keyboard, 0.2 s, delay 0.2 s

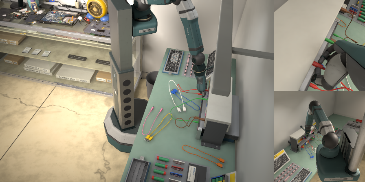R 429 1105 1158, 44 84 32, -26 46 -85, 6, tips 17 32 107, 18 60 108, 7 45 63. Base. Camera 1255, 0 69 72, 100 0 0

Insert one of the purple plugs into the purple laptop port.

> a12 r16 s2 e1 z5 index 0 -1 0 middle 0 -1 4
